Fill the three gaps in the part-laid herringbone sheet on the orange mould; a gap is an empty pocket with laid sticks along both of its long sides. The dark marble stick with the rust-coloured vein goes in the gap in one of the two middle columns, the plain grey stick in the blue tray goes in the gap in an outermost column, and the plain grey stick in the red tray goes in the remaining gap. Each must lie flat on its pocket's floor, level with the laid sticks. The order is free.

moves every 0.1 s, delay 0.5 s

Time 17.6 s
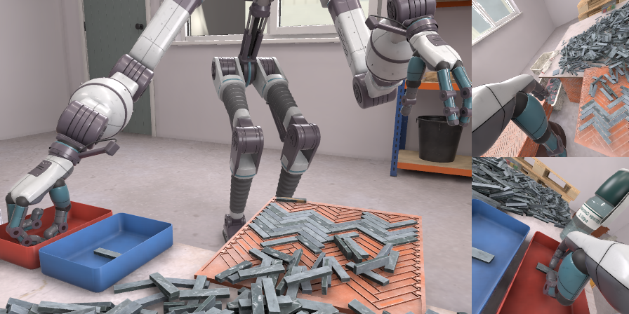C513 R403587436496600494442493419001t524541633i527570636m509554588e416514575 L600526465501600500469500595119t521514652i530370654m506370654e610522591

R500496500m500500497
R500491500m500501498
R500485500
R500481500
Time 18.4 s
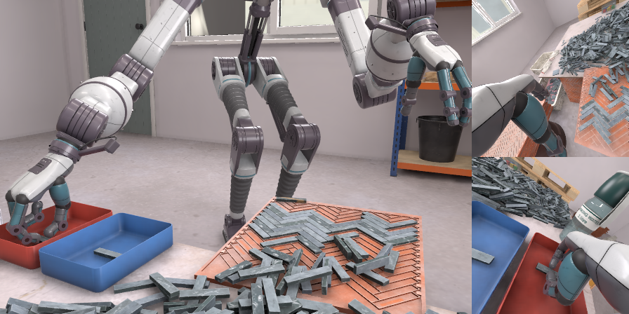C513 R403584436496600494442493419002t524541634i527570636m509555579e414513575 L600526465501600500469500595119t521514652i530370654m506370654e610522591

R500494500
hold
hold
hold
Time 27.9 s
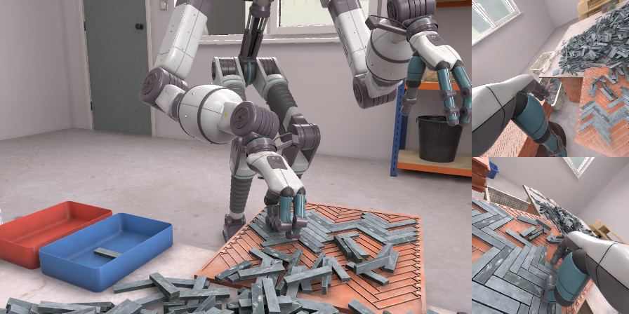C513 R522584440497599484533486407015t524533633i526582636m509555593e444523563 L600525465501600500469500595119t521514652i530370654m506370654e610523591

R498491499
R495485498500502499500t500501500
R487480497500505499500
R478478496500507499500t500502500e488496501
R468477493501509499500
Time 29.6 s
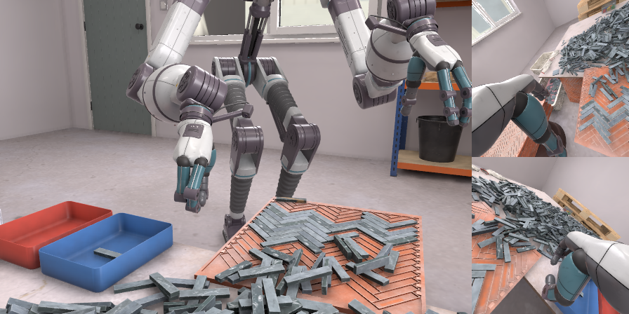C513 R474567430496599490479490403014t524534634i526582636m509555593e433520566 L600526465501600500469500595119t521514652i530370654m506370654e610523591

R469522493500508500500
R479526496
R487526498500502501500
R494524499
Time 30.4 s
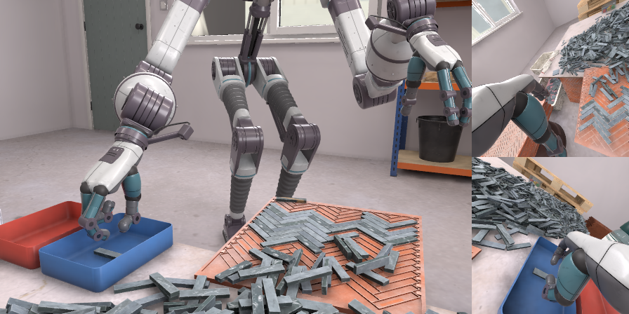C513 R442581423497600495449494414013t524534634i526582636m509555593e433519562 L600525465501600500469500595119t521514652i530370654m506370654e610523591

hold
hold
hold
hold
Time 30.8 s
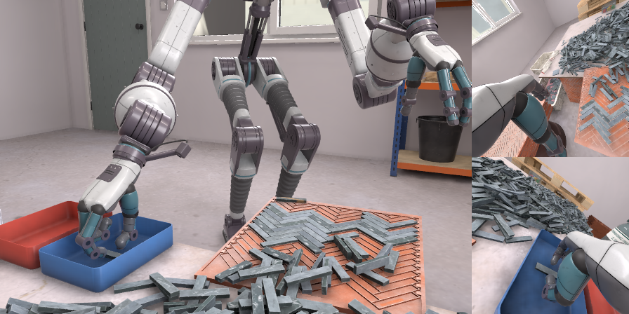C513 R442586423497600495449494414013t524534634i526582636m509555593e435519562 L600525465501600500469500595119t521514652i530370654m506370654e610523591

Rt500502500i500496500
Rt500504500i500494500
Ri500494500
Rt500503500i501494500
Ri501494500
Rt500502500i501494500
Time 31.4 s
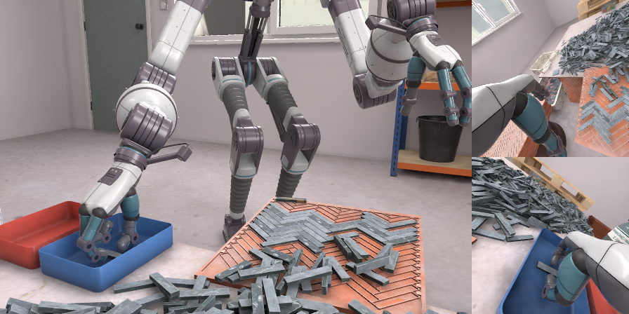C513 R442587423496600494449493414013t524535634i526581636m509555593e435519562 L600526465501600500469500595119t521514652i530370654m506370654e610523591

Rt500503499i501494499
Rt500504499i501494499
Rt500501499i500498499
R500501500t500503498i500497497m500500498
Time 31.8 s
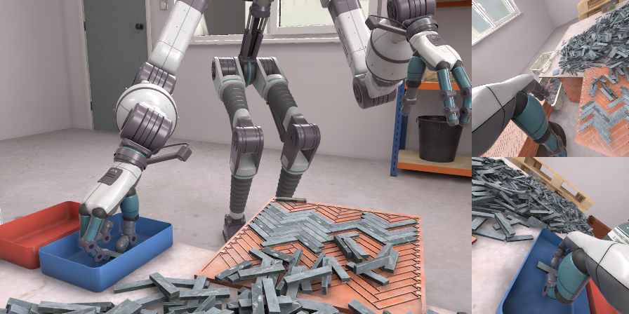C513 R442587423496600494449493414004t524539634i527573636m509555593e435519562 L600526465501600500469500595119t521514652i530370654m506370654e610523591

Rt501504498i501496497m500499496
hold
Rm500500496
Rm500500496
Rm500500496
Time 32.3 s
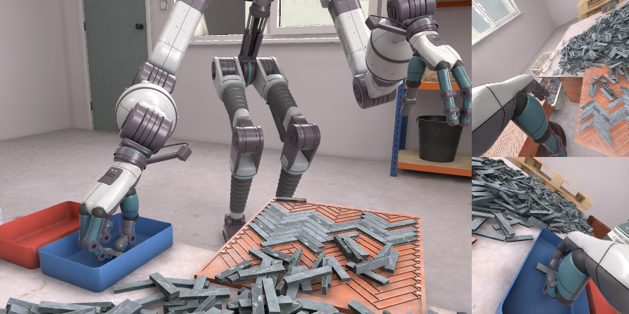C513 R442587423496600494449493414002t524540634i527569636m509555593e435519562 L600526465501600500469500595119t521514652i530370654m506370654e610523591

Rm500500496
hold
R500500500m500500496
R500499500
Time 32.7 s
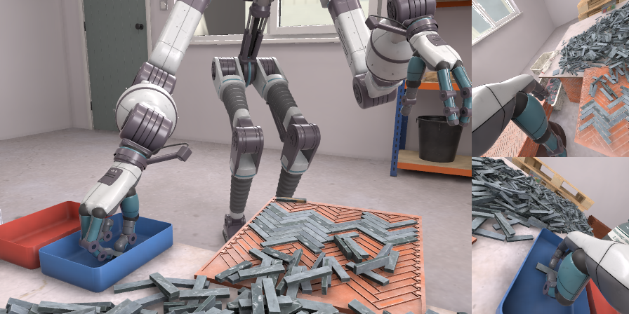C513 R442587423497600494449493414002t524540633i528570636m509554587e435519562 L600526465501600500469500595119t521514652i530370654m506370654e610523591

R500496500m500501497
R500491500
R500486500
R500482500t500505498i500495498m500501499
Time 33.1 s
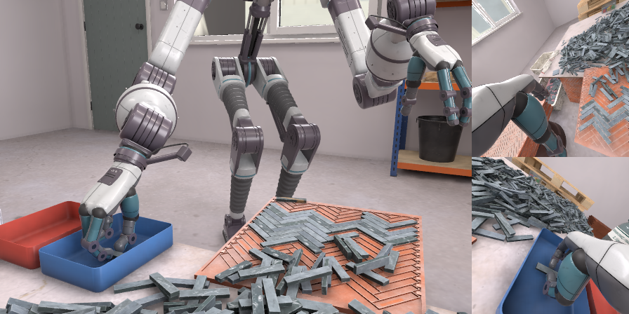C513 R442587423497600494449493414002t524540633i528570636m509554582e435519562 L600526465501600500469500595119t521514652i530370654m506370654e610523591

R500479500
R500478500
R500482500
R500488500
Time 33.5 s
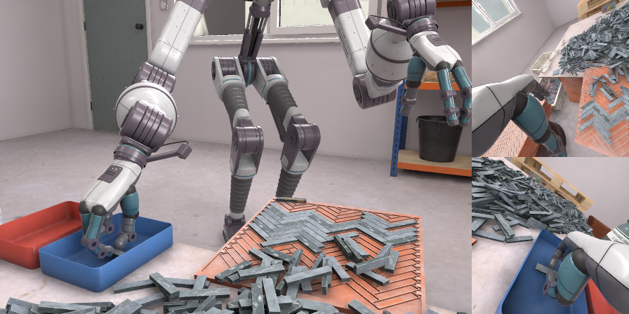C513 R442584423496600494449493414002t525540633i528569636m509555579e435519562 L600526465501600500469500595119t521514652i530370654m506370654e610523591

R500494500
hold
hold
R500499500
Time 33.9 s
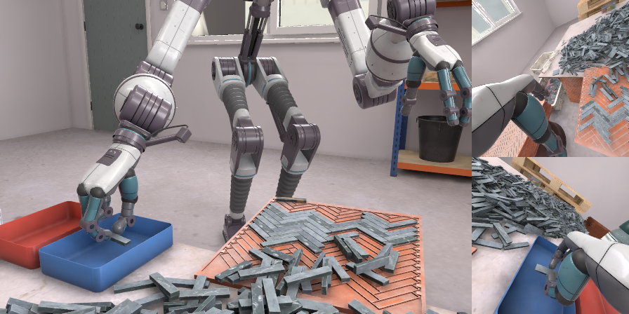C513 R442576423496600494449493414002t524540633i527569636m509556579e433518562 L600526465501600500469500595119t521514652i530370654m506370654e610523591

hold
R501499500
R504498501500499500500
R510496502500498500500e497499501 L501500500
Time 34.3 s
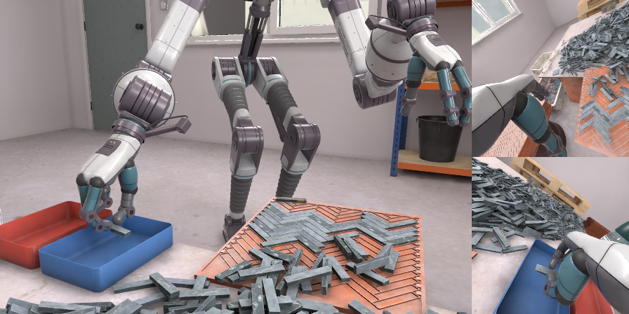C513 R442573423497600494449493414002t524540633i527569636m509556579e432518562 L600526465501600500469500595119t521514652i530370654m506370654e610523591

R517494503500497500500 L503500501e510497501
R525492504500495499500 L507500502e518495502
R535491506500493499500 L511500503e521495504
R542491508500492499500 L514500505e519497506
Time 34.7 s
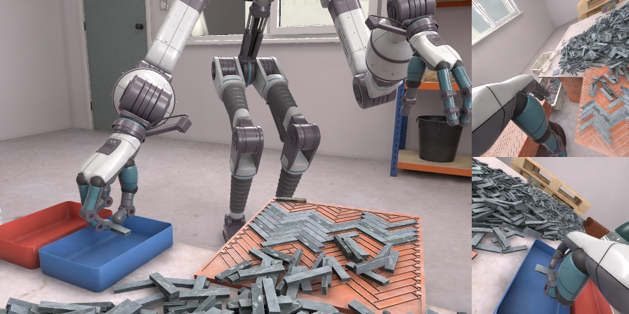C513 R443573423497600494449493414002t524540633i527569636m509556579e432518562 L600526465501600500469500595119t521514652i530370654m506370654e610523591

R548492508500491499500 L519500506
R552495509500489499500 L524500507
R555498510500488499500 L527500508
R556500510500488499500 L529500509
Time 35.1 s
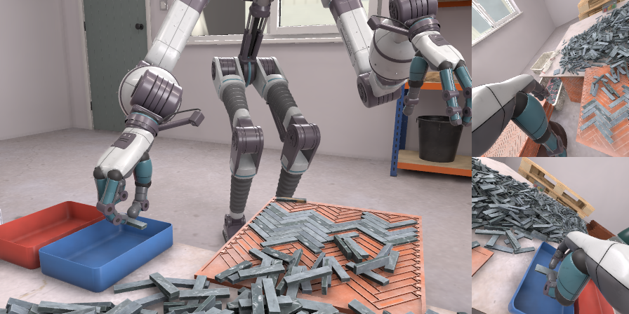C513 R453570425497600494455493411002t524540633i527569636m509556579e432519563 L603526466501600500469500595119t521514652i530370654m506370654e616521592

R556500510500488499500e512504498 L530501509
R556500510500488499500 L528500508
R556500510500488498500 L526500507
R557501510500487498500 L521500506
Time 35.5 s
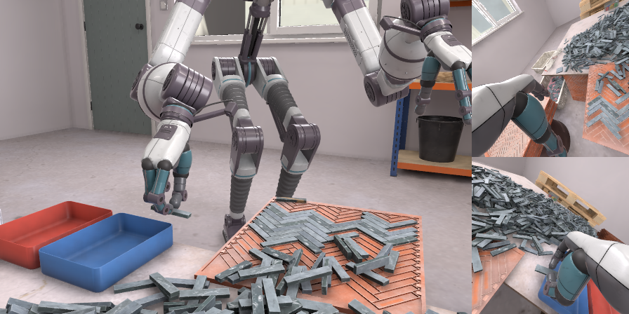C513 R474567429499600493469493405002t524540633i527569636m509556579e437521565 L612525469501600500469500595119t521514652i530370654m506370654e622521596

R557501510500487499500 L518500505
R556501510500488499500e516502493 L512500504
R556500510500488498500 L509500503
R555501510500488498500
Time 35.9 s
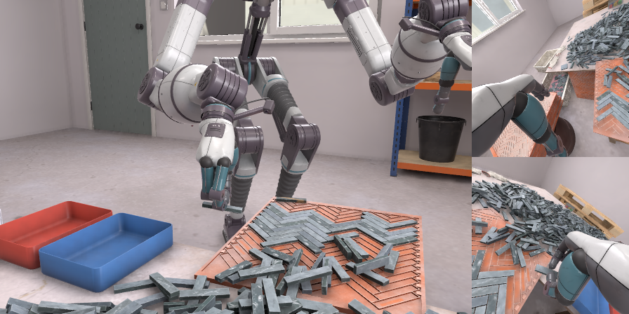C513 R498567434501600493486493401002t524540633i527569636m509556579e443523564 L624525472501600500469500595119t521514652i530370654m506370654e628520600

R556502510500488499500 L502500500
R555503509500489499500
R553505509501491499500
R553508509500493499500e527501494
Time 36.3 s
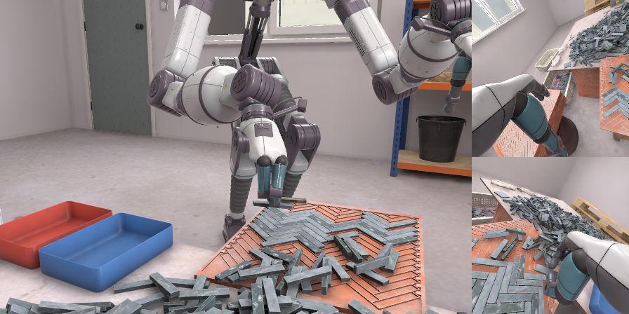C513 R522568438504600493504493400002t524540633i527569636m509556579e451525562 L630525474501600500469500595119t521514652i530370654m506370654e631520603

R553509509500494499500
R550511510500495499500
R550511509500496499500e525498491
R547513509500497499500e518494486
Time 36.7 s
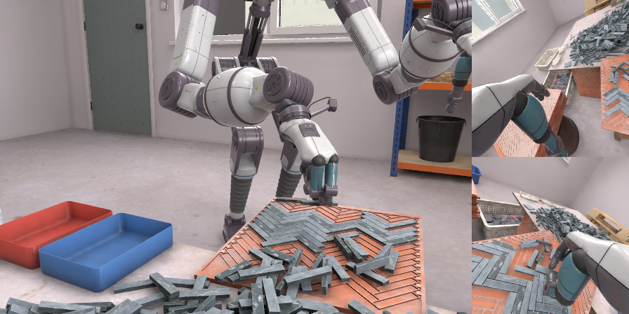C513 R548569443506600495521494402002t524540633i527569636m509556579e461526559 L630525474501600500469500595119t521514652i530370654m506370654e631520603

R541513507500498499500e513491482
R534513507500498499500e511492485
R527511504e512495491
R518510503
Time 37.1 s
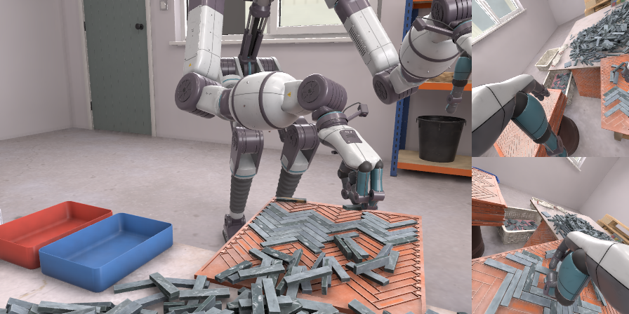C513 R567574447507600495527494404002t524540633i527569636m509556579e473526556 L630525474501600500469500595119t521514652i530370654m506370654e631519603

R511508502
R506506502
R502504501500499500500
R500503500
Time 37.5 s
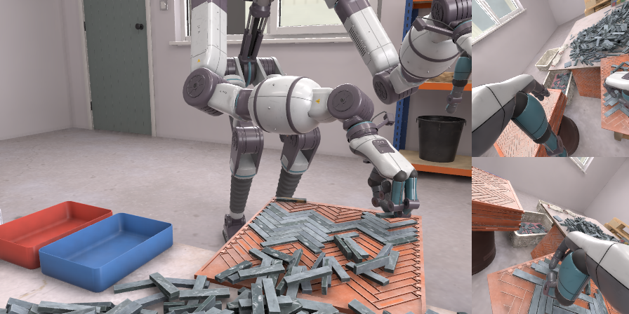C513 R582579450507600495529493405002t524540633i527569636m509556579e479522550 L630525474501600500469500595119t521514652i530370654m506370654e631519603

hold
hold
R500499500
hold
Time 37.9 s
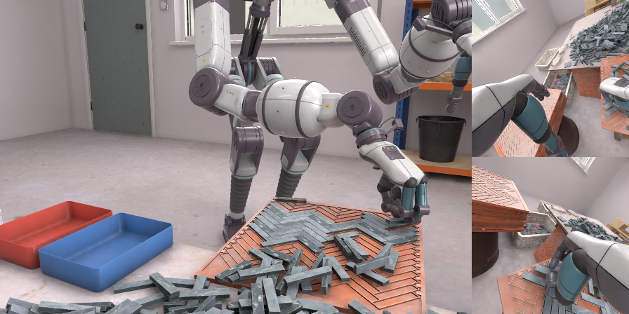C513 R585582451507600496530494405002t524540633i527569636m509556579e482523551 L630525474501600500469500595119t521514652i530370654m506370654e631519603

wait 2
R500501501498500498500
R500501503497500497500
R499503503
R500503500
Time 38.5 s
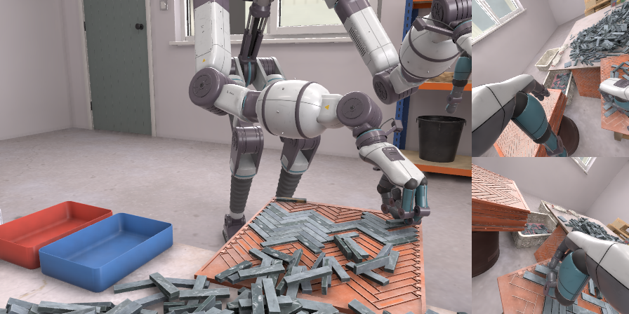C513 R585582451507600495530493405002t524540633i527569636m509556579e482522550 L630525474501600500469500595119t521514652i530370654m506370654e631519603

R500503499
R500502500
R500501500
hold
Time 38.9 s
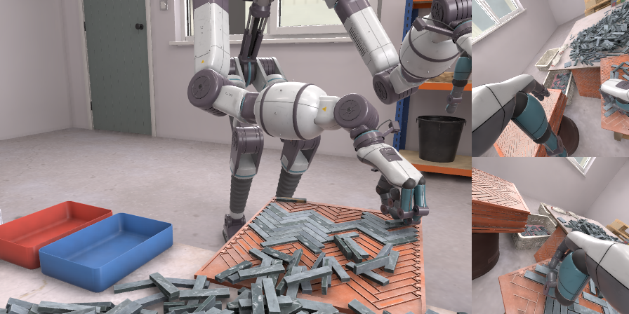C513 R585582452510599493530490405002t524540633i527569636m509556579e481524552 L630525474501600500469500595119t521514652i530370654m506370654e631519603

hold
hold
R500501500
R500502500499499501500
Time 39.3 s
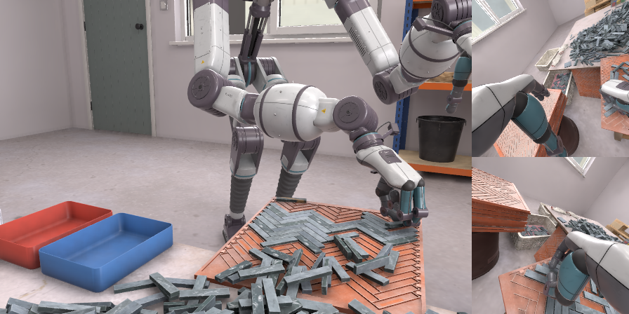C513 R585583451510599493530490405002t524540633i527569636m509556579e481524553 L630525474501600500469500595119t521514652i530370654m506370654e631519603

R500503500
R500502500
R500501500500500501500
R500501500
hold
R500501501
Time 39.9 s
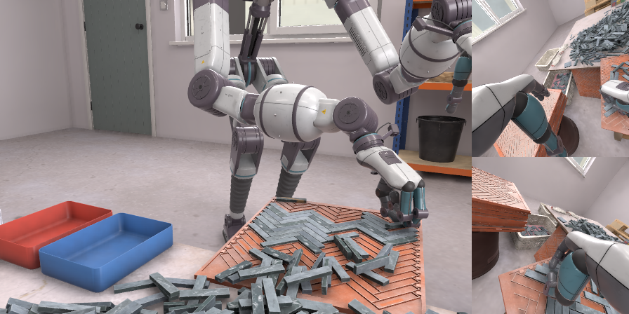C513 R585584451509599492531490405002t524540633i527569636m509556579e481524552 L630525474501600500469500595119t521514652i530370654m506370654e631519603

R501500502
hold
hold
hold
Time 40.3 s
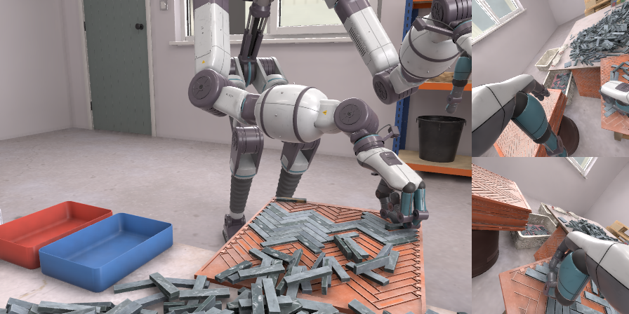C513 R585585451508599492531490405002t524540633i527569636m509556579e482524552 L630525474501600500469500595119t521514652i530370654m506370654e631519603

hold
Rt501502499i501497498
Rt500499500i500499500
Ri500501500
